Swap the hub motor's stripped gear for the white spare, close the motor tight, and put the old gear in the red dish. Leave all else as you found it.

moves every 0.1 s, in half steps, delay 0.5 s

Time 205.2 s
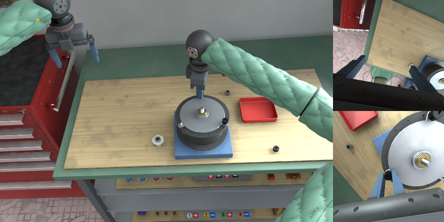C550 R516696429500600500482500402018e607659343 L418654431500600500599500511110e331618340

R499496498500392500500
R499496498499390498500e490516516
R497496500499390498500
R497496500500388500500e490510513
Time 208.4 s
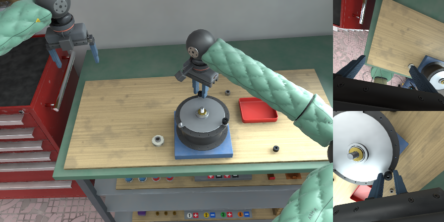C550 R516696429500600500430500571024e607671346 L418654431500600500599500511110e331618340

R497496497500610500500e492492506
R500496497500608500500
R500496497500608500500
R497498497500612500500e492492506
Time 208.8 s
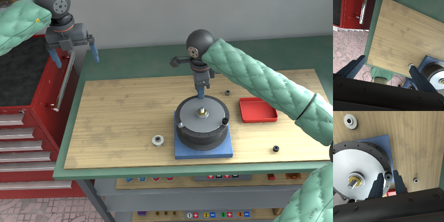C550 R516696429500600500505500600024e607669346 L418654431500600500599500511110e331618340

R497496497500610500500
R497494497500610500500
R499496498500610500500e491494508
R499496498502608499500
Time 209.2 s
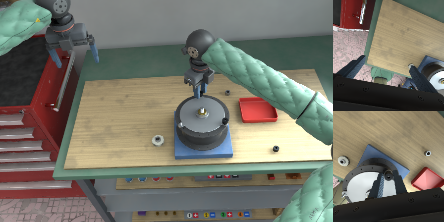C550 R516696428500600500577500563024e607666345 L418654431500600500599500511110e331618340

R497496497502608499500e494488502
R497498497500610500500
R497494497500610500500
R497496497500610500500e492492506
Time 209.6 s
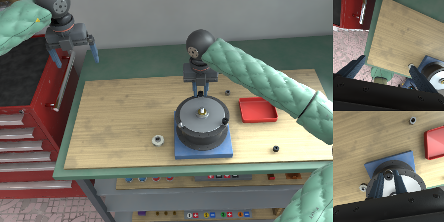C550 R516696428500600499599500484024e607665345 L418654431500600500599500511110e331618340

R499496498502612499500
R499496498502604499500e494488502
R497498497500562500500
R497496497500522500500
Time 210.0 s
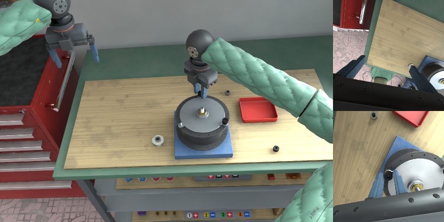C550 R516696428500600499556499417024e607661344 L418654431500600500599500511110e331618340

hold
hold
R499496498500454500476
R497496497500408500500
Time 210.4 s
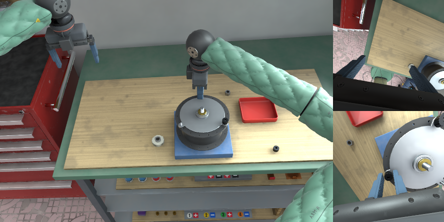C550 R516696428500600500482500402024e607659343 L418654431500600500599500511110e331618340

R497496497500390500500e495516512
R499496498500390500500
R499496498500390500500e495512509
R499496498500390500500
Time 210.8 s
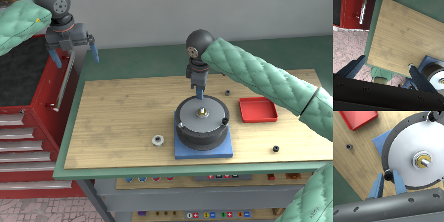C550 R516696428500600499483499402024e607658343 L418654431500600500599500511110e331618340

R499496498500390500500
R499496498498390501500e491516515
R497496500498392501500
R497496500500392500500e493510511
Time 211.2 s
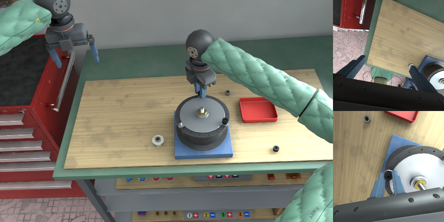C550 R516696428501600500551499414019e607661344 L418654431500600500599500511110e331618340

R497496500500390500500
R496496498500388500500
R496496498500390500500e493512511
R496496498500392500500
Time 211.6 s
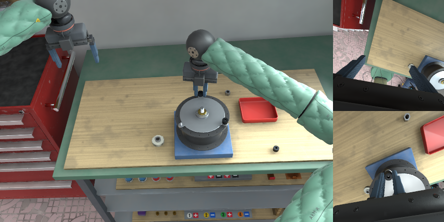C550 R516696428500600500600500491019e607664344 L418654431500600500599500511110e331618340

R496496498500392500500
R496496498498392501500e492512512
R496496498498390501500
R496496498500390500500
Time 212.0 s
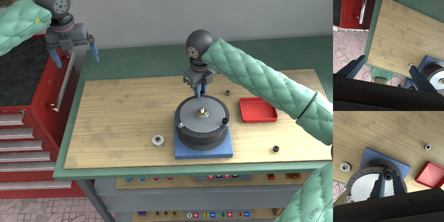C550 R516696428501600500573500568019e607666345 L418654431500600500599500511110e331618340

R496496498500390500500e492512512
R496496498498392501500
R496496498498390501500e492514512
R497496497500392500500
